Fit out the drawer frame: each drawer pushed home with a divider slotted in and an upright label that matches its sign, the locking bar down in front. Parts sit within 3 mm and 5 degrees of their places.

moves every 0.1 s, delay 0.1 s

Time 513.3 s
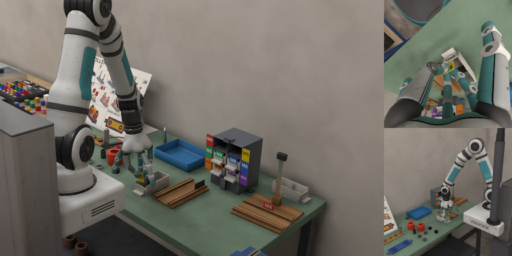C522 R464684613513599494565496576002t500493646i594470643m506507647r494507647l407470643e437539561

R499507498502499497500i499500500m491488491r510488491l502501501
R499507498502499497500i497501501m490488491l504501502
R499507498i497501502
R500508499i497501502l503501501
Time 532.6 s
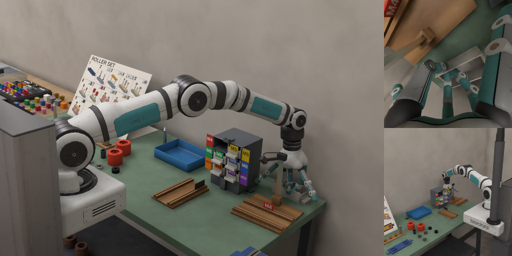C522 R592694614508599493568500573006t500489646i611464631m507509647r493508647l387463629e502600571

Rt500505500m495495502
Rt500504498m494494499r505496496
Rt500513491i499500501m491490489r509489489l505501504
Rt500520484i496501504m487484482r514483483l506502505
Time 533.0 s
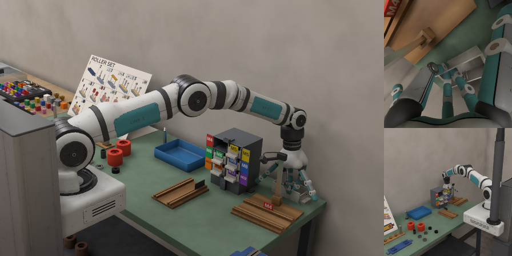C522 R592694614508599492568500573001t500491647i611464631m506506650r494506648l388464630e502600571

Rt500522484i493502506m486483482r515483483l506502505
R499495499t500520486i493502506m486483484r514483484l506502505
R499491499t500519486i494502505l506502505
R499486499i495502504l506502504
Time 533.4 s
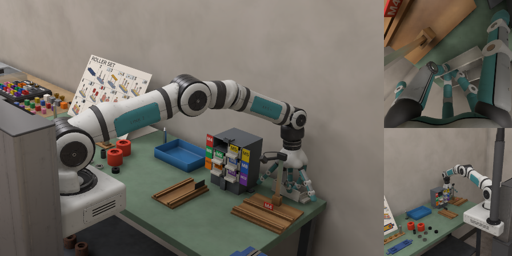C522 R592693614508599492568500573000t500494645i605466636m506506647r495506647l395466636e502600571

R499483500l506502504
R499485500t500518487i497501502r514482484l506502504
R499490499l507502504
R499495499l507502504
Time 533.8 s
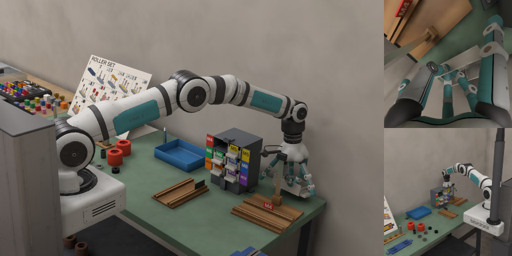C522 R592687614508599493568500573000t500494644i599468640m506507647r495507647l403469641e501596571

Ri499501501m486483485l506502503
R499498500i498501501r514481484l505502502
hold
R499498499
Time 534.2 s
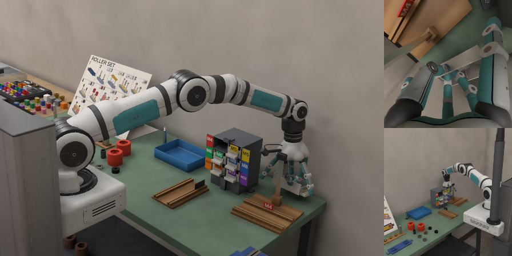C522 R592687614508599492568500573000t500494644i598469641m506507647r495506647l410471644e501596571

Ri498501501
Ri496501502
hold
Ri496501502m486484485r514481483
hold
R499498499
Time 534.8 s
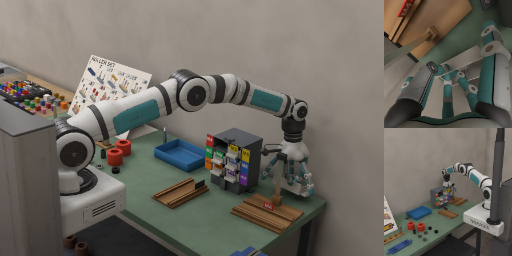C522 R592687614508599492568500573000t500494644i593470644m506507647r495506647l411471645e501596571

R499494499i498501501
R500488499
R500478499
R500469499500501499500
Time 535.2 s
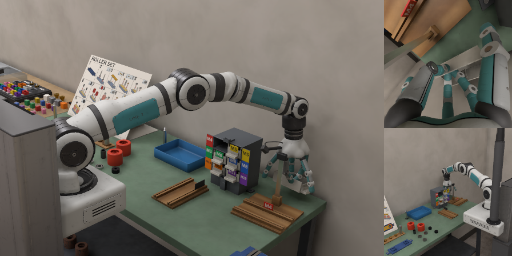C522 R592683614508599492568500573000t500494644i591471645m506507647r495506647l411471645e501595570

R500461499i498500500m486484486
R500455499500501499500
R497453497500502499500
R493454495500502499500
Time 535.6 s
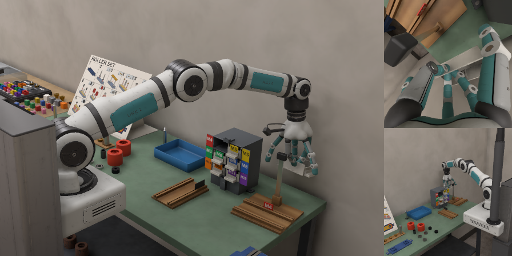C522 R593666613510599492569499572000t500494644i589471645m506507647r495506647l411471645e499589569

R486456492500502499500
R479459489
R472464486501502500500
R467470484501502500500t501518487m486485486r515481482
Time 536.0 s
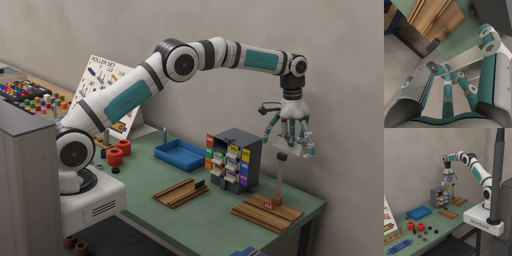C522 R586648609511599492571498570000t500494644i589471645m506507647r495506647l411471645e492574566

R463477482500502500500
R460483481500502500500
R459489481501503500500
R458494481501505500500
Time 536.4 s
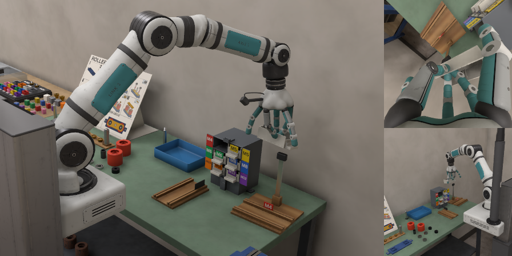C522 R570639601511599493573496568000t500494644i589471645m506507647r495507647l411471645e478555558

R458501481501508501500
R458507482500511501500
R460515484500514501500
R463522486500517501500
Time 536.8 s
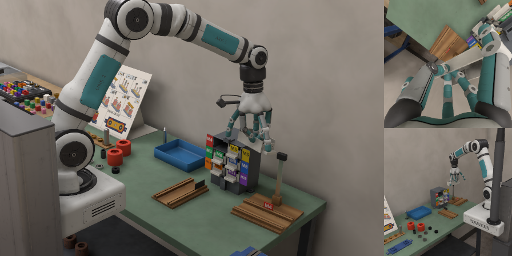C522 R552641593510599493582496557000t500494644i589471645m506507647r495507647l411471645e464544550

R467529488500519501500
R471533490500520501500
R473536491501520502500
R474537492501521502500
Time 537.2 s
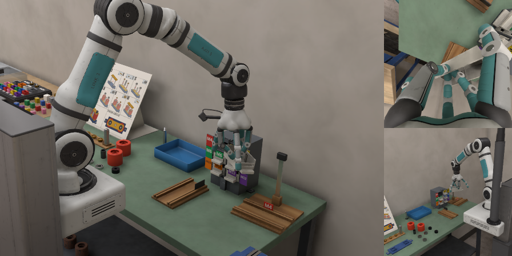C522 R538654588507599490595497531000t500494644i589471645m506507647r495507647l411471645e458541548

R475538492500521501500
R476538493500521501500t501517488m487485487r516480482
R476537493500521501500t501517488
R476536492500521501500t501517487
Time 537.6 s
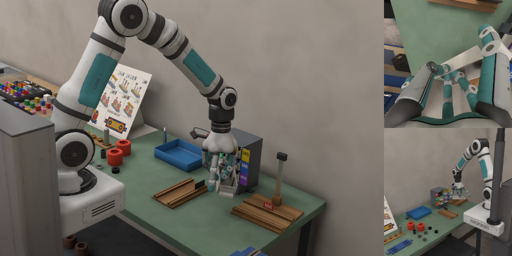C522 R527672584501599489600498499000t500494644i589471645m506507647r495507647l411471645e460542550

R478533493500519501500t501517487m486486487
R482527495501515501500t501517487
R488517496501510500500t501517488r516480481
R493509497500506500500t501517488
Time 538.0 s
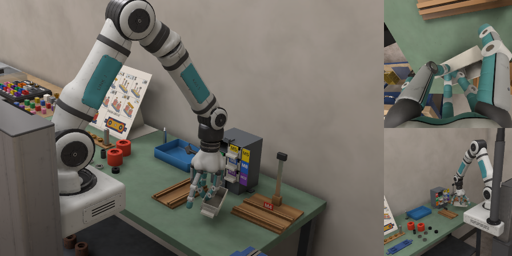C522 R518686582497599490596500472000t500494644i589471645m506507647r495507647l411471645e465545553

R497504498t501517488
R499501499500501500500t501517488
R499500499t501517488
Rt501517488
